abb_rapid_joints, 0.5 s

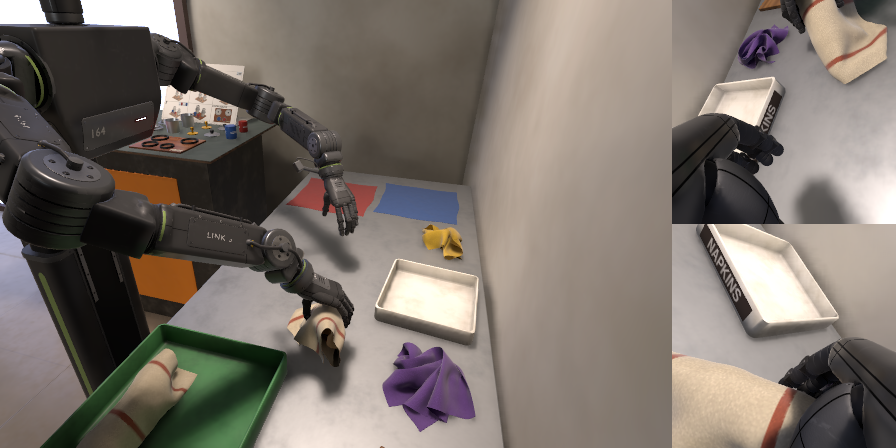R joints 71 29 -107 75 45 -30 52, 604 -101 867, 2 1 -100, 91 42 3, 55, tips 16 6 105, 17 76 107, 2 70 106, -11 68 102, -23 69 92. L joints 52 49 -69 92 68 -50 -6, 538 191 922, -7 6 -100, -71 70 9, 81, tips 13 11 103, 18 -89 104, 4 -90 105, -11 -91 102, -24 -88 86. Torso joints 829. Base. Camera 755 -643 1383, -22 85 -48, 97 26 3
T_ROB_R: MoveAbsJ [71.0,28.9,-107.0,74.9,44.8,-29.7,51.9], vmax, fine, tool0;
T_ROB_R: g_MoveTo 54.7;
T_ROB_R: Set_thumb [16.2,6.0,104.7];
T_ROB_R: Set_index [17.1,76.3,107.2];
T_ROB_R: Set_middle [2.0,70.2,106.3];
T_ROB_R: Set_ring [-11.0,67.7,102.4];
T_ROB_R: Set_little [-23.2,69.4,91.6];
T_ROB_L: MoveAbsJ [51.6,48.8,-68.6,92.3,68.4,-50.5,-5.7], vmax, fine, tool0;
T_ROB_L: g_MoveTo 80.6;
T_ROB_L: Set_thumb [12.9,10.9,103.1];
T_ROB_L: Set_index [17.6,-89.0,103.9];
T_ROB_L: Set_middle [3.7,-89.7,105.1];
T_ROB_L: Set_ring [-10.7,-90.5,102.0];
T_ROB_L: Set_little [-23.9,-88.0,85.6];
Set_torso [829.2];
Set_base [0.0,0.0,0.0];

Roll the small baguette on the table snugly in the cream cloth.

T_ROB_R: MoveAbsJ [66.0,26.9,-105.7,70.9,39.6,-27.5,53.9], vmax, fine, tool0;
T_ROB_R: g_MoveTo 31.9;
T_ROB_R: Set_thumb [13.1,20.4,104.0];
T_ROB_R: Set_index [17.1,75.3,107.2];
T_ROB_R: Set_middle [3.1,56.1,104.2];
T_ROB_R: Set_ring [-10.0,65.7,102.4];
T_ROB_R: Set_little [-23.2,68.4,91.6];
T_ROB_L: MoveAbsJ [51.5,48.7,-68.7,92.1,68.4,-50.4,-5.8], vmax, fine, tool0;
T_ROB_L: Set_thumb [13.0,11.0,102.9];
T_ROB_L: Set_index [17.5,-89.8,104.0];
T_ROB_L: Set_middle [3.7,-89.5,105.1];
T_ROB_L: Set_ring [-10.8,-90.3,102.0];
T_ROB_L: Set_little [-23.9,-88.3,86.0];
Set_base [0.0,-0.1,0.0];
